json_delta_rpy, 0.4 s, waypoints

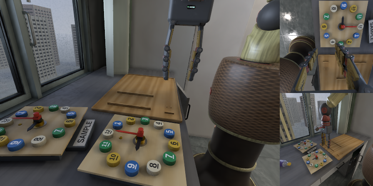R 342 444 243, 0 1 -100, 97 25 0, 53. Base. Camera 300 835 334, 34 -86 -39, -92 -38 5

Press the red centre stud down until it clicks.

{"arm": {"position": {"x": -2.9, "y": -3.4, "z": 2.0}, "rotation": {"roll": -0.5, "pitch": 0.2, "yaw": -0.5}, "grip": 0.45}, "base": {"forward": 0.6, "left": -0.7, "turn_left": 0.0}}
